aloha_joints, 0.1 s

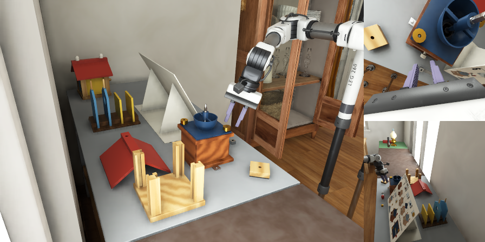R joints 88 92 -100 125 -111 72 -4, 653 -196 878, 28 -11 -95, 67 -69 28, 30. Torso joints 670. Base. Camera 1183 533 1288, -38 -82 -42, -91 42 0
[1.531, 1.597, -1.754, 2.182, -1.932, 1.261, -0.066, 0.27, 0.670, 0.000, 0.000, 0.000]

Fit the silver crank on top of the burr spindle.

[1.564, 1.637, -1.795, 2.205, -1.945, 1.179, -0.374, 0.27, 0.670, 0.000, 0.000, 0.000]
